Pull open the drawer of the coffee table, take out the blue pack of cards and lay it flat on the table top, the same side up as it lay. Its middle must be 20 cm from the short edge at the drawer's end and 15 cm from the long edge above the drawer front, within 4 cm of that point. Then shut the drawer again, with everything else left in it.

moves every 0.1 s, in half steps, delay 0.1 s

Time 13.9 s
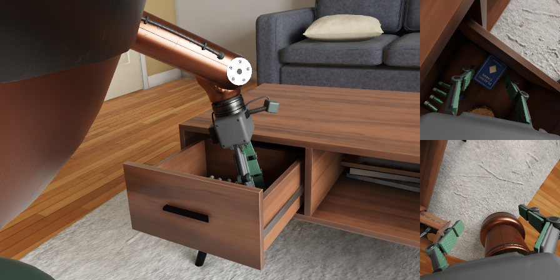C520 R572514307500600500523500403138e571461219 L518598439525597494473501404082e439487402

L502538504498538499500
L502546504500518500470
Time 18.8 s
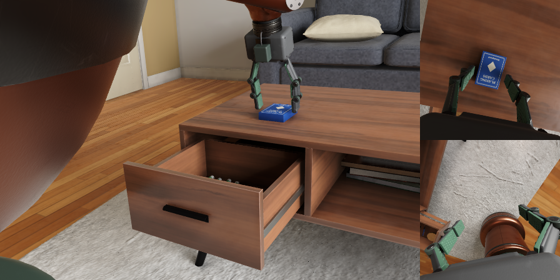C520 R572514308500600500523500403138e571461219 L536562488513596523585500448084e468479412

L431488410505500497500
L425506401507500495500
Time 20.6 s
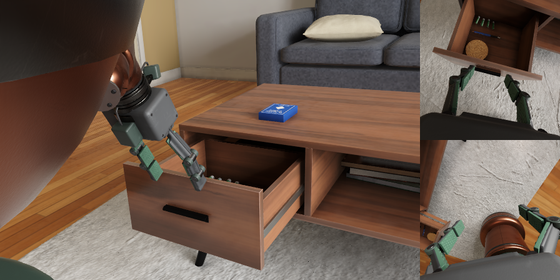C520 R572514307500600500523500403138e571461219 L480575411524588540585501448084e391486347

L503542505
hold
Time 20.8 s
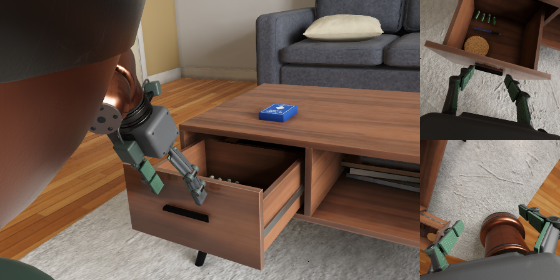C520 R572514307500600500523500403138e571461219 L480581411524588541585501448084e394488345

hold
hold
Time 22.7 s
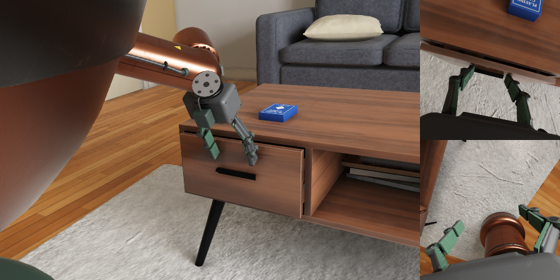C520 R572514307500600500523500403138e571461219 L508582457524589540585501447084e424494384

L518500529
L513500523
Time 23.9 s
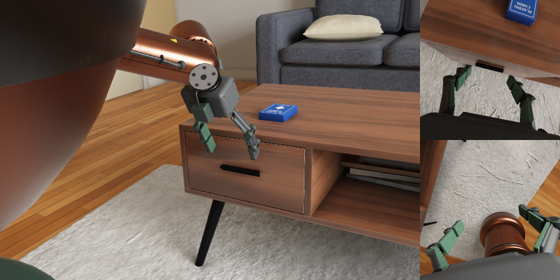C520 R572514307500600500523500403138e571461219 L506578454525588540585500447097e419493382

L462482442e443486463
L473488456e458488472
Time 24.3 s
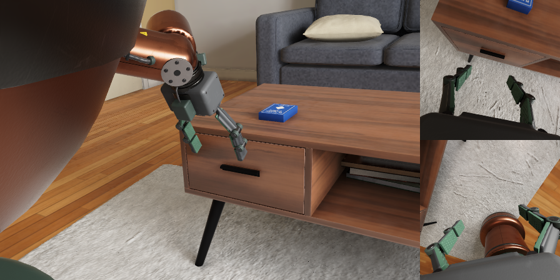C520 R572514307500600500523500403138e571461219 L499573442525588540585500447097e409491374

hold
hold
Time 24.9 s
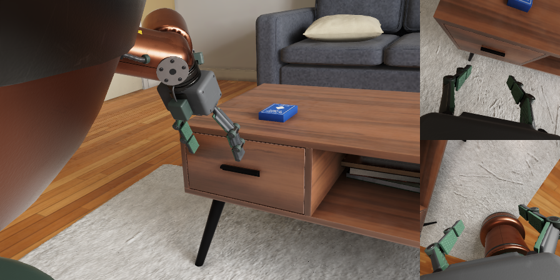C520 R572514307500600500523500403138e571461219 L498573441525588540585500447097e408491373

hold
hold
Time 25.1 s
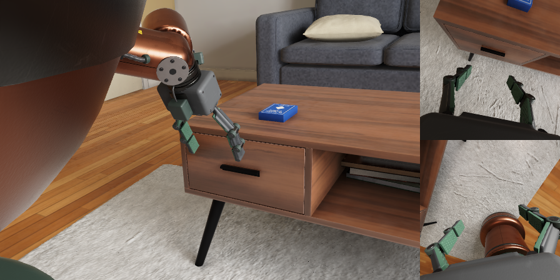C520 R572514307500600500523500403138e571461219 L498573441525588540585500447097e408491373

hold
hold
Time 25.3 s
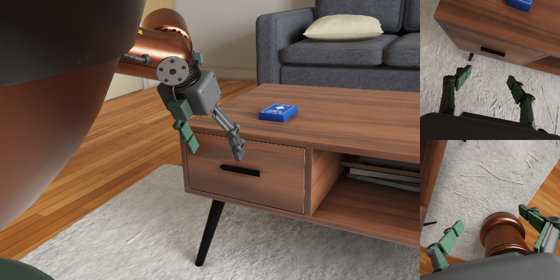C520 R572514307500600500523500403138e571461219 L498573441525588540585500447097e408491373

done
